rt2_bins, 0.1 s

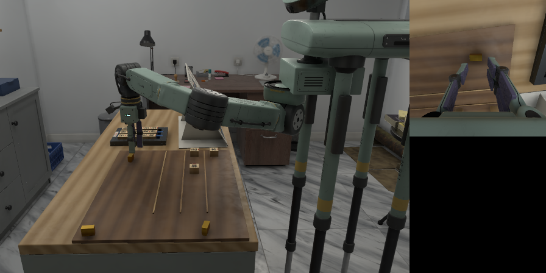R 724 -22 67, 0 0 -100, -10 -99 0, 40. Base. Camera 488 1073 508, -1 -94 -35, -100 1 0

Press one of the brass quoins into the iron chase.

0 128 128 128 128 128 128 170 128 128 128
